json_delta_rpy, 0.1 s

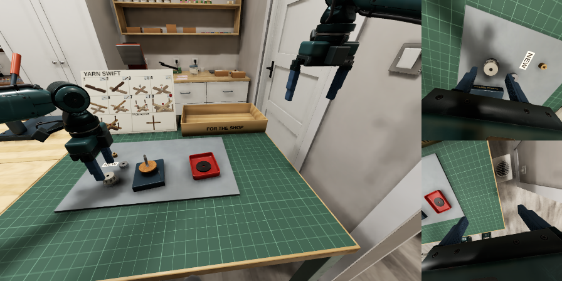R 501 -316 259, 1 0 -100, 0 -100 0, 110. L 483 267 68, 0 0 -100, 100 7 0, 62. Base. Camera 118 -9 381, 84 -8 -54, -10 -99 0

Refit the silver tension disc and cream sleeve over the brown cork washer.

{"left": {"position": {"x": -0.3, "y": 0.1, "z": -2.6}, "grip": 0.49}}
